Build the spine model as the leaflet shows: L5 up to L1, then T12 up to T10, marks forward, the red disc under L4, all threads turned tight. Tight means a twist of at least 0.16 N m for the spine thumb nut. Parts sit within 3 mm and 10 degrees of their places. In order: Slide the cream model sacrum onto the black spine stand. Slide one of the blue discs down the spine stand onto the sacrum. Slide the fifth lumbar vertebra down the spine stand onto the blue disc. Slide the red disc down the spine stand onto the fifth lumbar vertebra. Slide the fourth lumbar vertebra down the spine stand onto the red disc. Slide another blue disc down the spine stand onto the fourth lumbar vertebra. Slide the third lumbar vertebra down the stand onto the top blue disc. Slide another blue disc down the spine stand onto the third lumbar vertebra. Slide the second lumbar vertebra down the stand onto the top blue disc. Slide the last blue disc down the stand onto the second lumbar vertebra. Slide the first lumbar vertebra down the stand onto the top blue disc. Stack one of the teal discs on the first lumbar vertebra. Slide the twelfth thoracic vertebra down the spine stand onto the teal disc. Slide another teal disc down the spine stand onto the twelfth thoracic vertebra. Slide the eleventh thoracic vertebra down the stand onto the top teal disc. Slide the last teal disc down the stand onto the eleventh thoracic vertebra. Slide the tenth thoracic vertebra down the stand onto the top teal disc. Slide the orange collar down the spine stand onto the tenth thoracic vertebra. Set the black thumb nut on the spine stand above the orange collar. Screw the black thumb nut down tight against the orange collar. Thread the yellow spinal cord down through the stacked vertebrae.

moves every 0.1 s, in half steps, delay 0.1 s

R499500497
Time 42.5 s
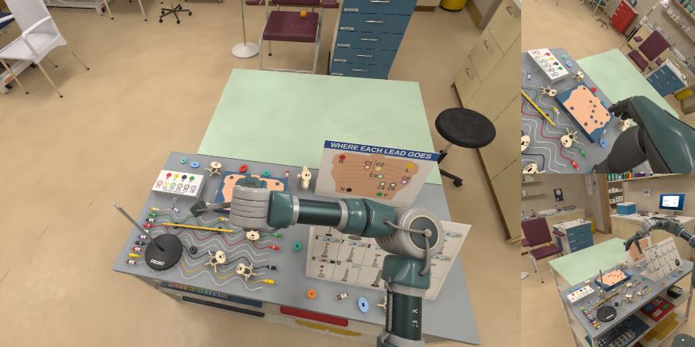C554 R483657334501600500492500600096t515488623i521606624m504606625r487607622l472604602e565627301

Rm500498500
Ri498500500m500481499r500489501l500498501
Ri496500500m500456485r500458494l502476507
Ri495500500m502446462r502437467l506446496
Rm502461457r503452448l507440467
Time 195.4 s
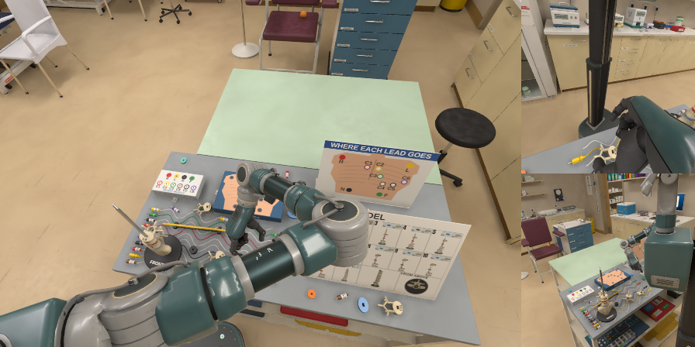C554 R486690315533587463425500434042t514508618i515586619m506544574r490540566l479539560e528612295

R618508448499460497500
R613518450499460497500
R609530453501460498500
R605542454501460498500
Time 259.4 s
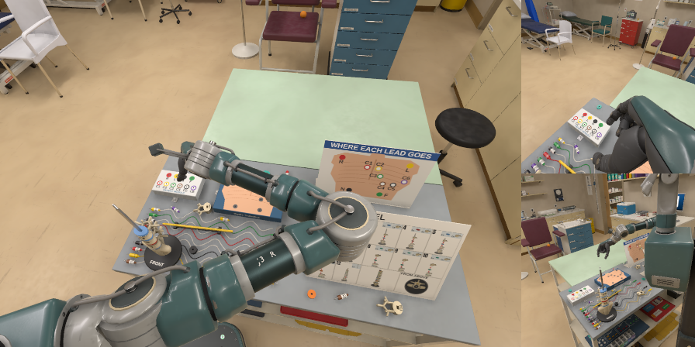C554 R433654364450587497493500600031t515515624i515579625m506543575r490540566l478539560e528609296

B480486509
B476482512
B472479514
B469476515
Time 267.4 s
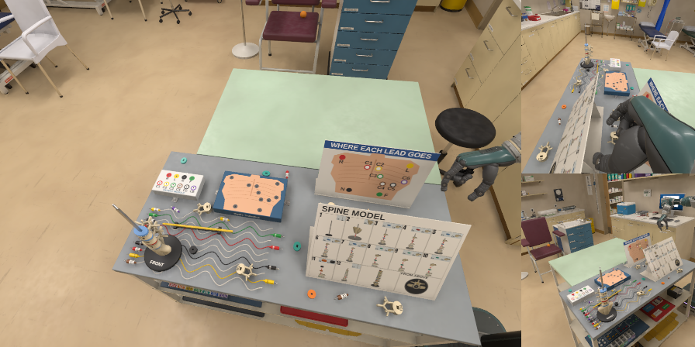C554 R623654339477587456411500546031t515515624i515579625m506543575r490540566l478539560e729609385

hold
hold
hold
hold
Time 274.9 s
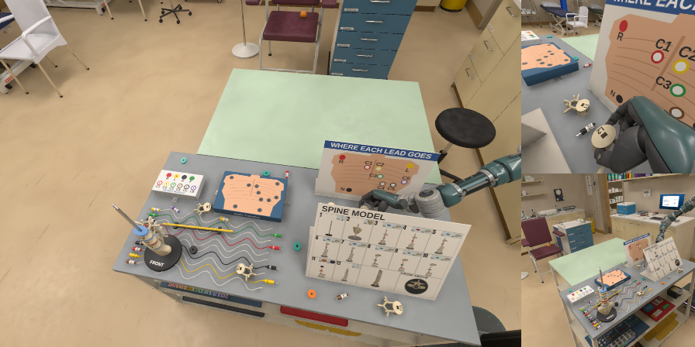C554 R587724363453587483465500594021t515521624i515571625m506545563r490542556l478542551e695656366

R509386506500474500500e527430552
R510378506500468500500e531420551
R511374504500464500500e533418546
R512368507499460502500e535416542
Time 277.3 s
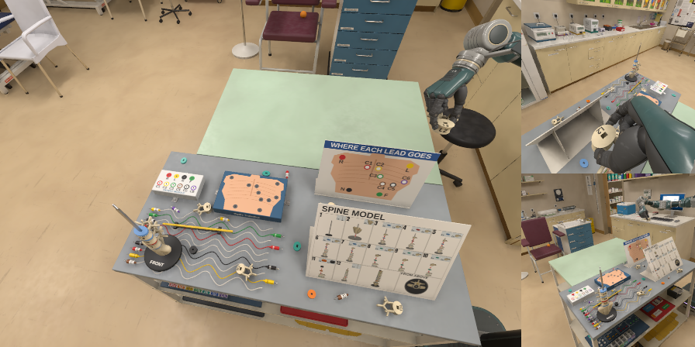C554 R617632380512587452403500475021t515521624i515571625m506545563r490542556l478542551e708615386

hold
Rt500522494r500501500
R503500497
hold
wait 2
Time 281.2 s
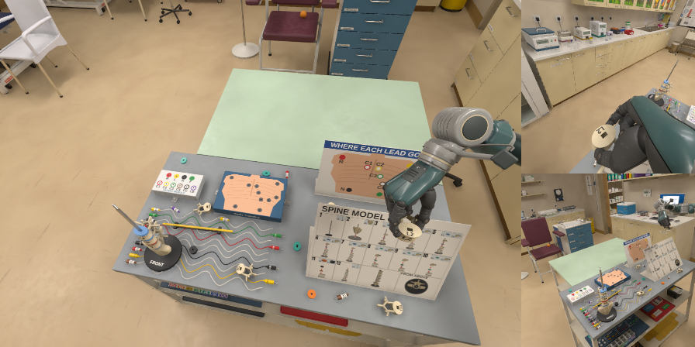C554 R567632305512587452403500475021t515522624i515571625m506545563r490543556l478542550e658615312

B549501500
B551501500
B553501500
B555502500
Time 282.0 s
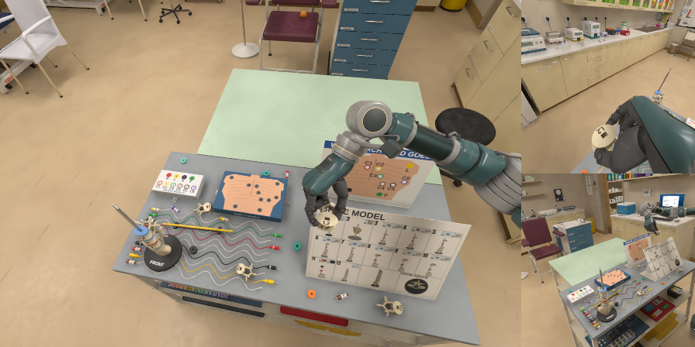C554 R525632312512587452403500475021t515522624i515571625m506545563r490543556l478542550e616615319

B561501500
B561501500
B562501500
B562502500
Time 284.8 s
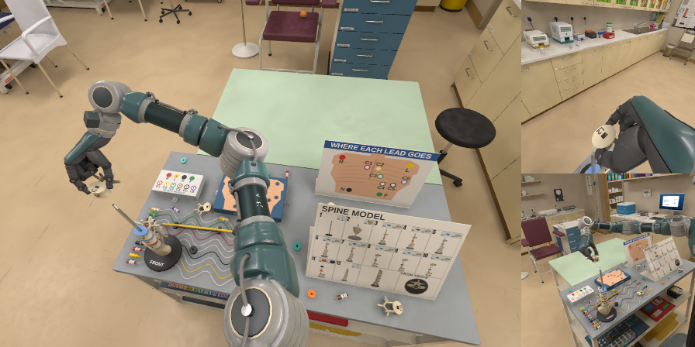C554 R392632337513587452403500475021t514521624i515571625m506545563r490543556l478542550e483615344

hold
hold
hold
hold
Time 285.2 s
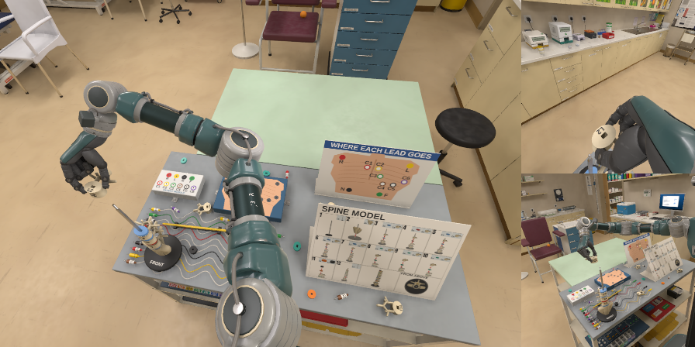C554 R390632337513587452403500475021t514522624i515571625m506545563r490543556l478542550e481615344

hold
hold
hold
hold
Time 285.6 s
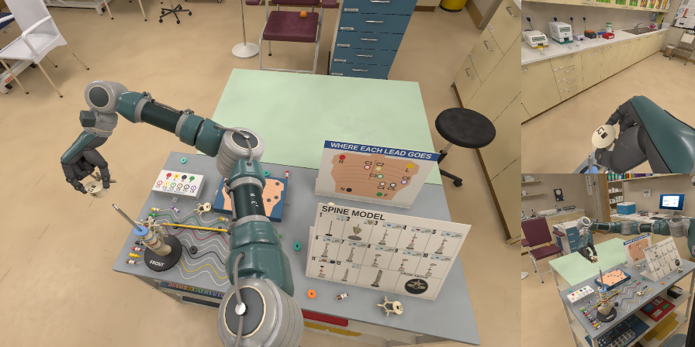C554 R390632337512587452403500475021t514522624i515571625m506545563r490543556l478542550e481615344

hold
R501504498
R496510499
R494514500
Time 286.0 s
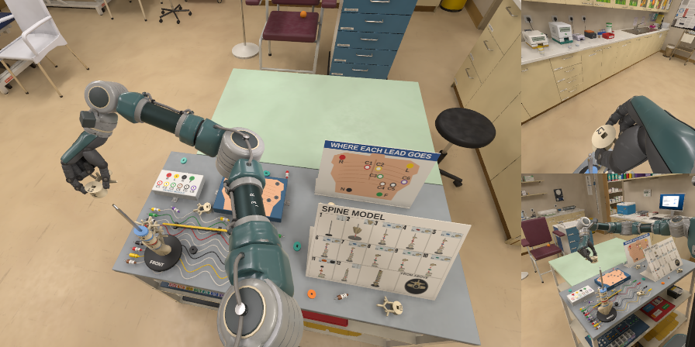C554 R390633337512587452403500475021t514522624i515571625m506545563r490543556l478542550e481615344

R494514500
R496512500
R498510499
R499506497
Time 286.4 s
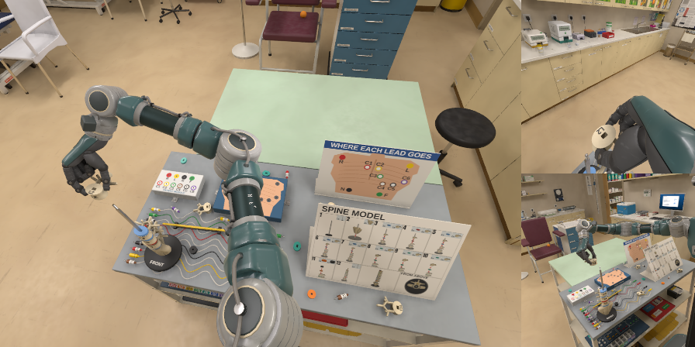C554 R388636338512587452403500475021t514522624i515571625m506545563r490543556l478542550e480616344

hold
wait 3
Rt503522494
R503496497
hold
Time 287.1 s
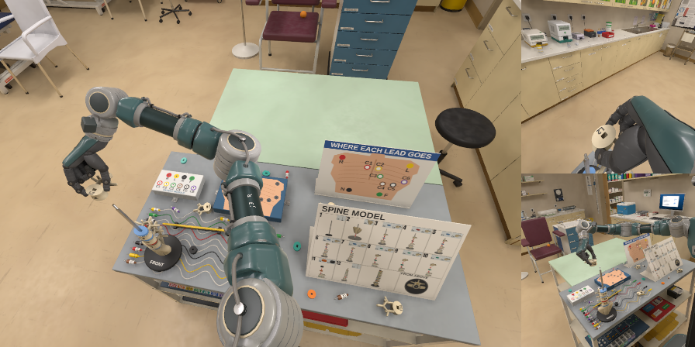C554 R388637338512587452403500475021t515521624i515571625m506545563r490543556l478542550e479616344

hold
hold
R507500494500498500500
R513502490500496500500
R523504486500492500500
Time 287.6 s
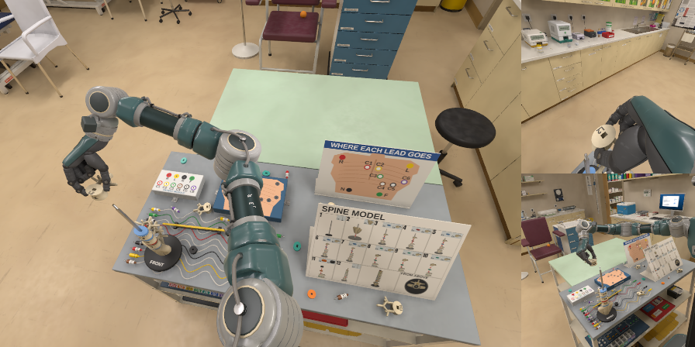C554 R388636338513587452403500474021t516522624i515571625m506545563r490543556l478542550e480616344

R529506481500490500500
R529508481500490500500
R526510483500492500500
R518508488
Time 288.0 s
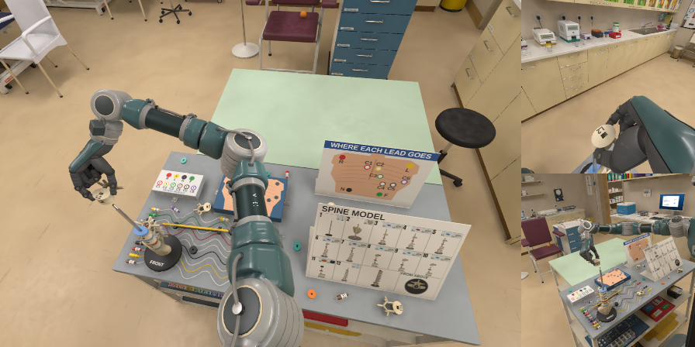C554 R393638335516587452405500469021t516522624i515571625m506545563r490543556l478542550e484616344

R510506491500498500500
R504502495500498500500
hold
hold
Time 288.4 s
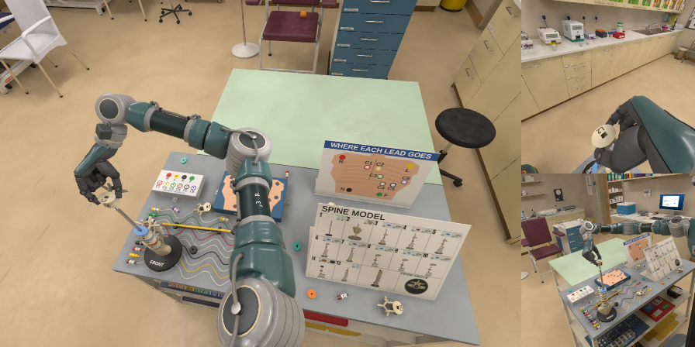C554 R396640334517587453406500466021t516522624i515571625m506545563r490543556l478542550e486616344

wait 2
R503502499t500522494
R503508499
R501510498
R501510496
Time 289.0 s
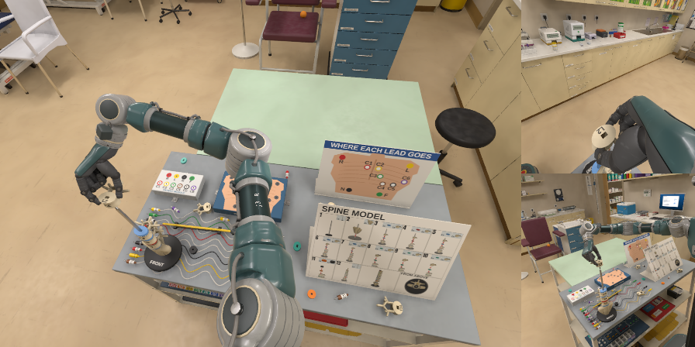C554 R396640334517587453406500466021t515522624i515571625m506545563r490543556l478542550e486616344

R501512496
R503510497
R503506497
R501496496
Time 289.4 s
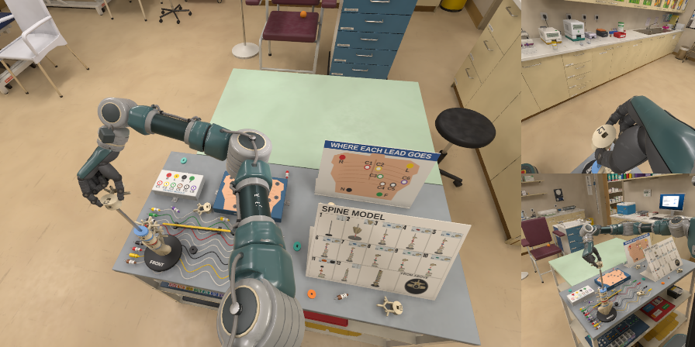C554 R396643334517586453406500466021t515522624i515571625m506545563r490543556l478542550e486617344

hold
hold
R503498499
hold
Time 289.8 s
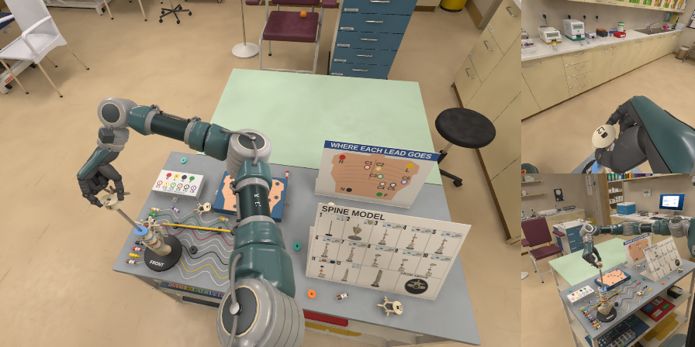C554 R395643334517586453406500466021t515522624i515571625m506545563r490543556l478542550e486617344

hold
R503502497
R503510497
R503522497
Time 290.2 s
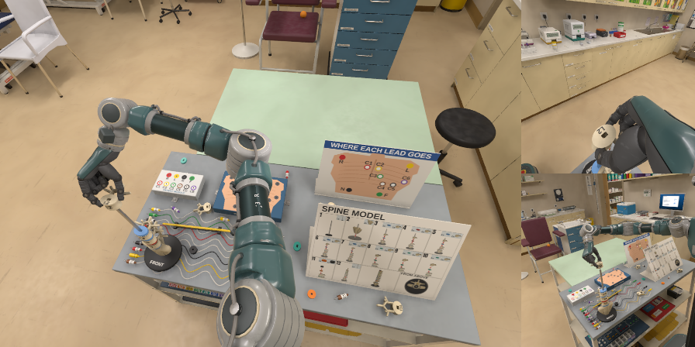C554 R396643334517586453406500466021t515522624i515572625m506545563r490543556l478542550e486617344

R503532499
R503548499
R503562499500502500500
R502582501
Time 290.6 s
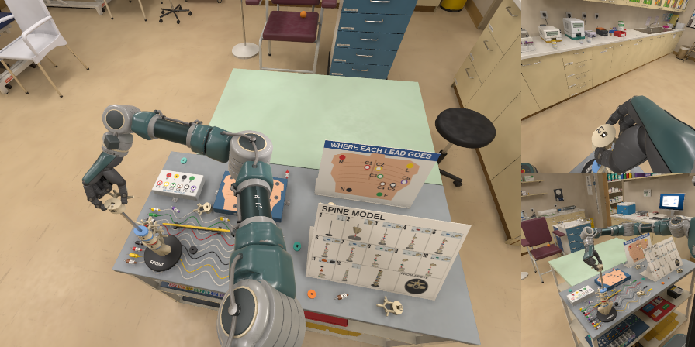C554 R396649334517587453406500466021t515522624i515572625m506545563r490543556l478542550e487618344

R502596501
R503606499
R503608499
R502594501
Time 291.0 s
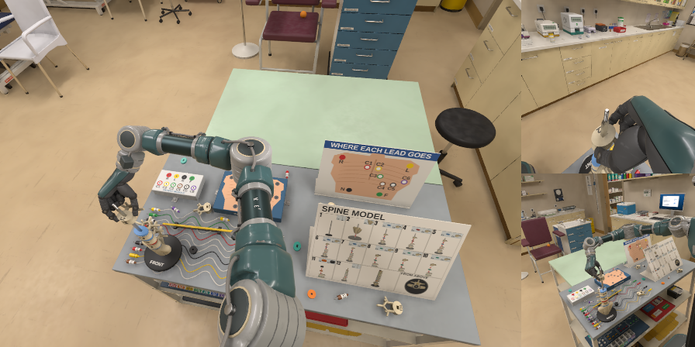C554 R396667334517586452406500466021t516523624i515572625m506545563r490543556l478542550e487623343

R503574499e490522494
R503548499
R503524499
R503508499
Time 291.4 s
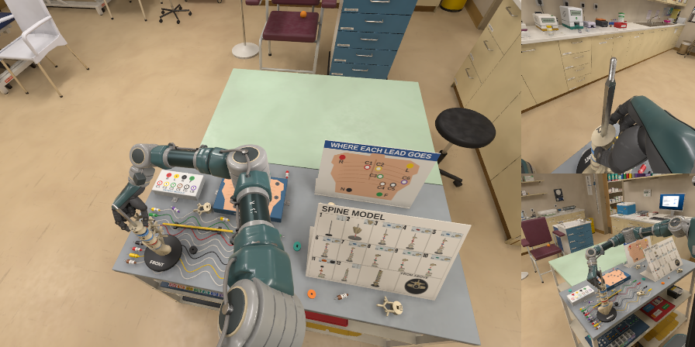C554 R396683334517586452406500466021t517523624i515572625m506545563r490543556l478542550e486628342

R503502499502500501500
Rt498520495
hold
Rt498515496i502484496
Rt500505499i501494499
R501498498t500499500i500501500
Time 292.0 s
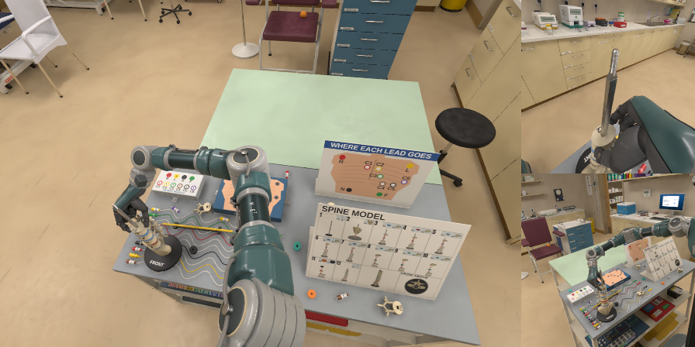C554 R396684334517586453406500466021t516523624i515572625m506545563r490543556l478542550e486628342

Ri500501500
R501494496t499498500i500501500
R501488496t499498500i500501500
R501482498t499493500i500505500m500500502r500499501l500499501
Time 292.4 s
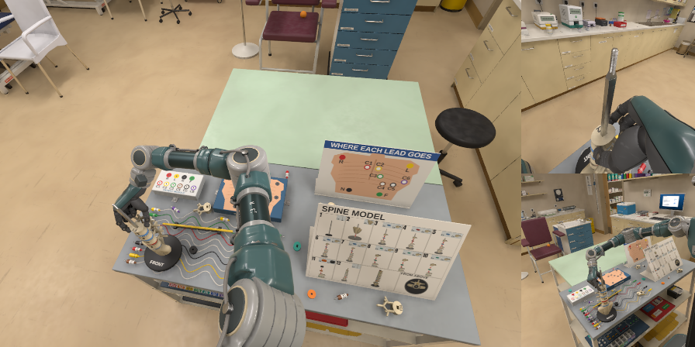C554 R396684334517587453406500466024t517521624i515575625m506545563r490543556l478542550e486628342

R499472504t499494500i500505500m500499506r500498504l501497503
R497464514t499496500i500503500l500499504
R493460529m500500506r500499507l500499503
R488460540t499500500i500499500m500500506l500500505
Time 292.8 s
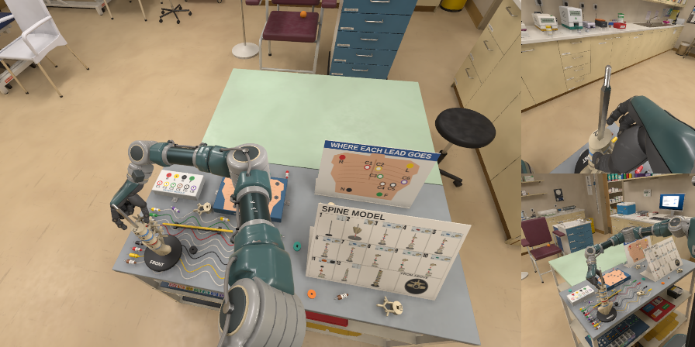C554 R395678337516587453406500467032t516515624i515580625m506544568r490541560l478540554e484626342

R483464547r500500504
R484472545r500500502l501500504
R488482534
R495488522r500500501
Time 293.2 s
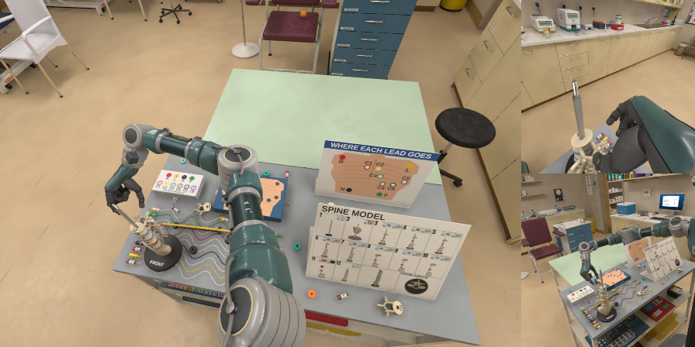C554 R392672345516586453406500467032t515515624i515579625m506544574r490540565l478539559e478627341

R498492510
hold
hold
hold
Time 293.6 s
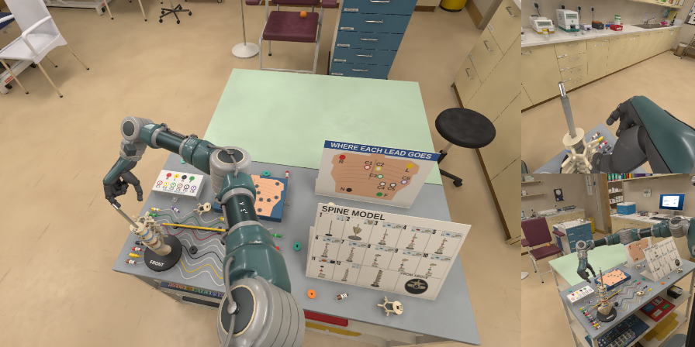C554 R390671349516587453406500467032t515515624i515579625m506544574r490540566l479539560e474626341

hold
Rt500497501i500504501
Rt500489501i500513501
Rt500480500i500519500
Rt500478498i500519498
Ri500513497
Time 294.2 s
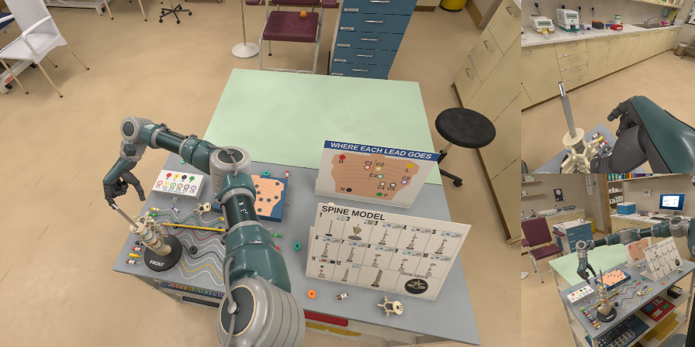C554 R390671349516587453406500467050t515503625i515593627m506544574r490540566l479539560e474626341

hold
hold
Rt500499500
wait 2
B497500498
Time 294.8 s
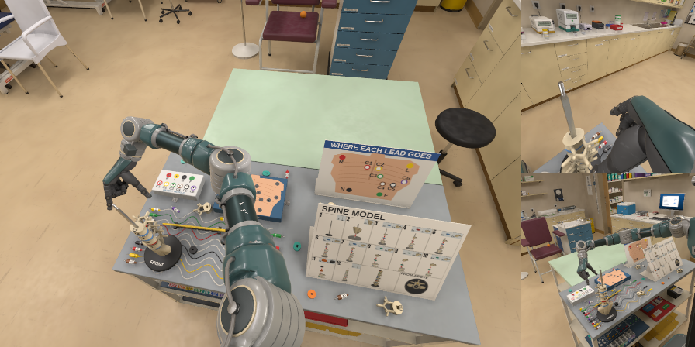C554 R390671349516587453406500467071t515487623i515603625m506544574r490540566l479539560e474626341

B489499492
R506498496 B477498482
B464496472
B453496463
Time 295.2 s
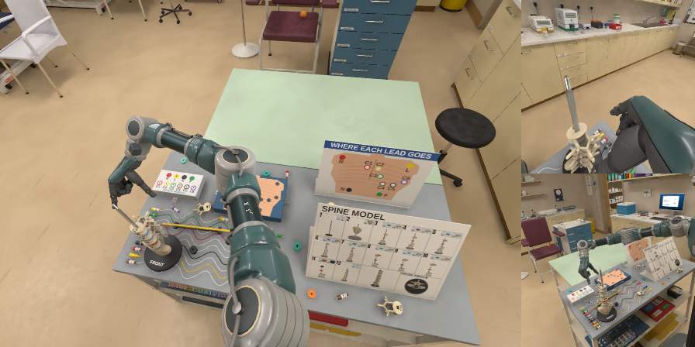C554 R396671351516587453405500468071t515488623i515603625m506544574r490540566l479539560e482626341

B444495457
B438495452
B434495449
B432496448
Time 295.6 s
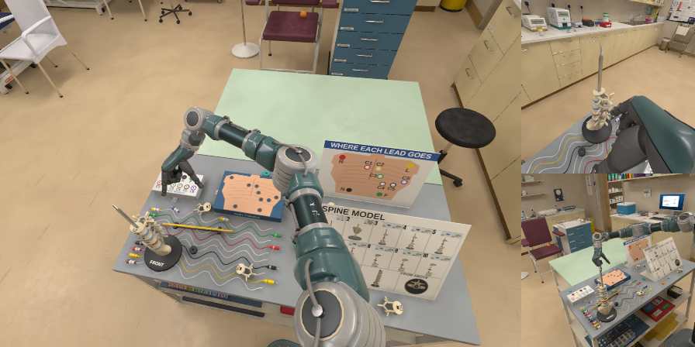C554 R436671359510587451402500480071t515488623i515603625m506544574r490540566l479539560e518626339

B433496448
B436496451
B442495455
B449496461
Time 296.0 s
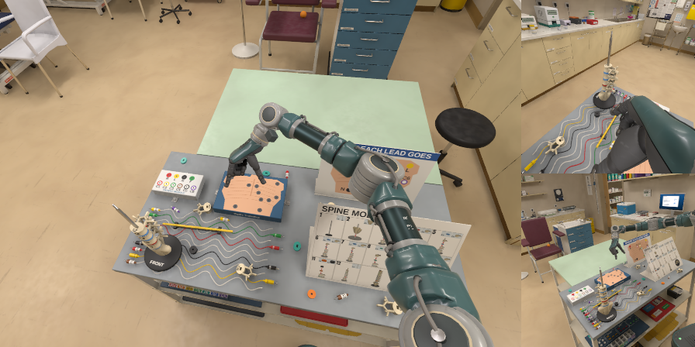C554 R484670362502587450400500495071t515488623i515603625m506544574r490540566l479539560e562626331

B459496468
B470497476
B483498486
B493499494
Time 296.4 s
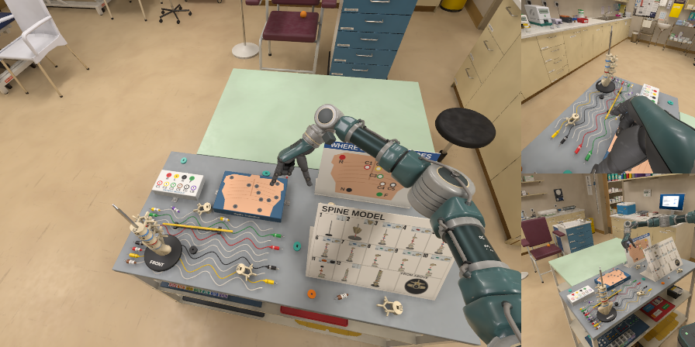C554 R518670360497587450400499505071t515488623i515603625m506544574r490540566l479539560e593627321

B493495494
B485487486
B473479474
B463472464
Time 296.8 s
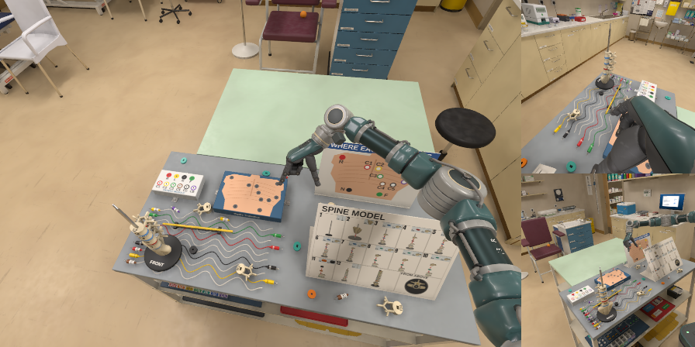C554 R522671361497587450400500506071t515488623i515603625m506544574r490540566l479539560e598627321

B455466456
B449462452
B446460449
B444459448
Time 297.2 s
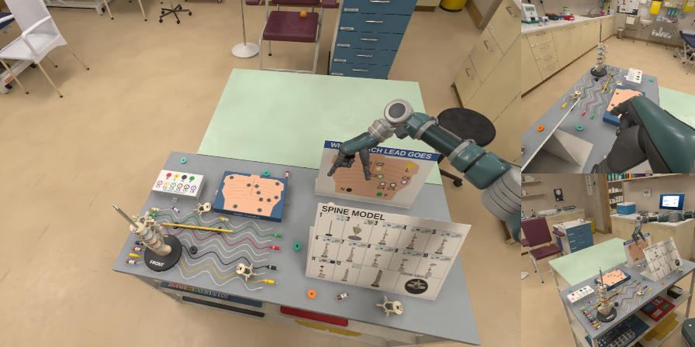C554 R566671366491587451402500518071t515488623i515603625m506544574r490540566l479539560e635626317

B445460448
B447462450
B451465454
B458468459
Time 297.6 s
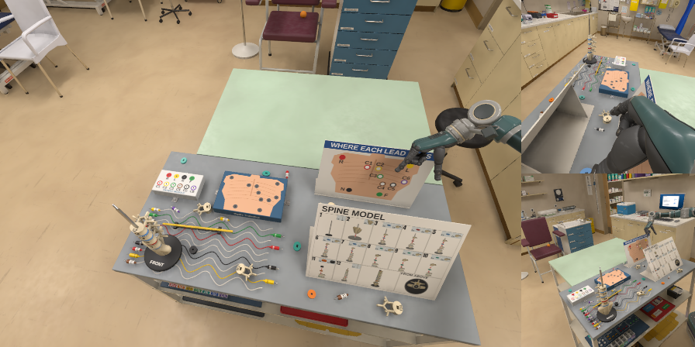C554 R619671365483587453405500532071t515488623i515603625m506544574r490540566l479539560e679626307

B466474467
B475481476
B485488486
hold
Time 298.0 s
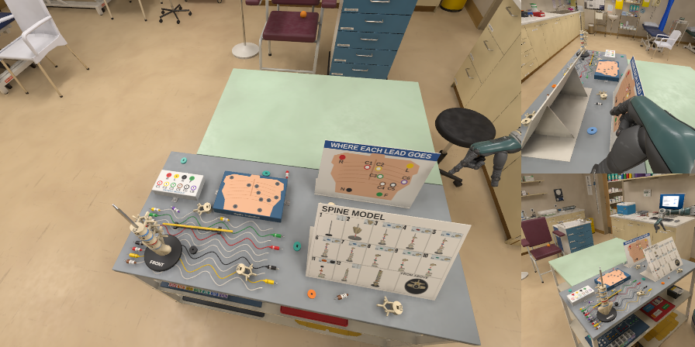C554 R654671360479587455409499542071t515488623i515603625m506544574r490540566l479539560e708627296

hold
hold
hold
hold
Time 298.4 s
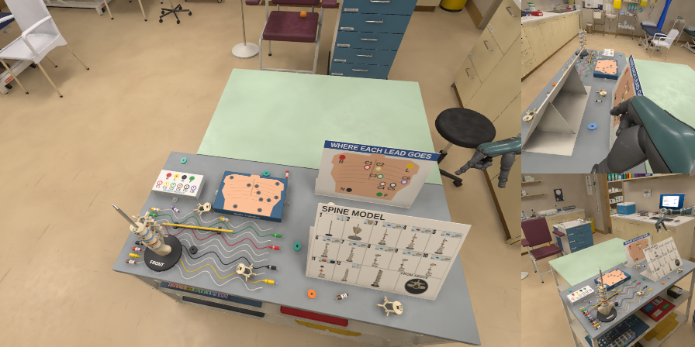C554 R656671360479587455409500542071t515488623i515603625m506544574r490540566l479539560e710627295

hold
hold
hold
hold
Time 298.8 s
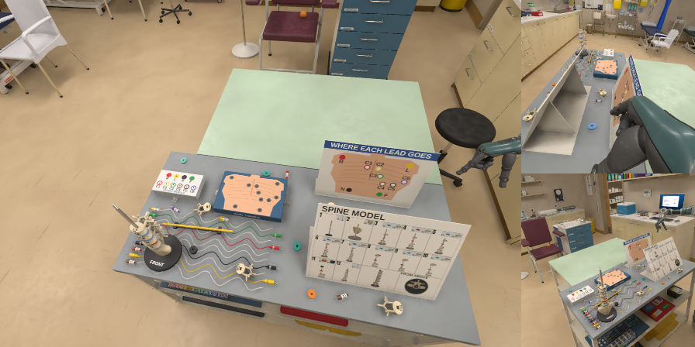C554 R657671360478587455409500543071t515488623i515603625m506544574r490540566l479539560e711626295

R500500496
R500510496e495514502
R500526496e495530502
R500542496e494544504
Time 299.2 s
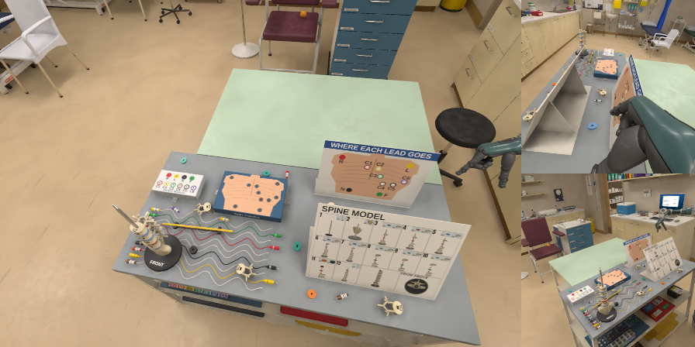C554 R657671360479587455409500542071t515488623i515603625m506544574r490540566l479539560e711627295

R500552496e492550503
R500550496e492548503
R500542496e494544504
R500540496e494544504
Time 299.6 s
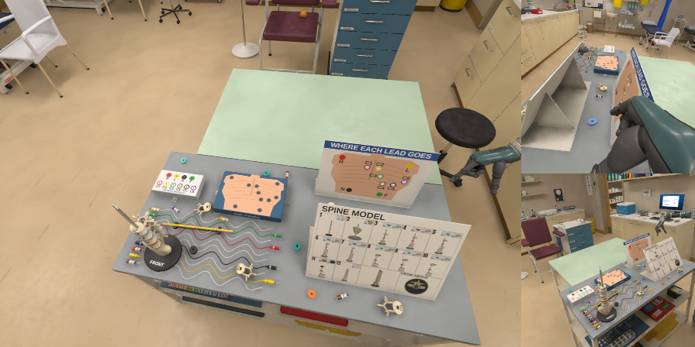C554 R657682360479587455409500542071t515488623i515603625m506544574r490540566l479539560e710636295

R500538496e494544504
R500538496e494542504
R499528497e497538503
Re497524503
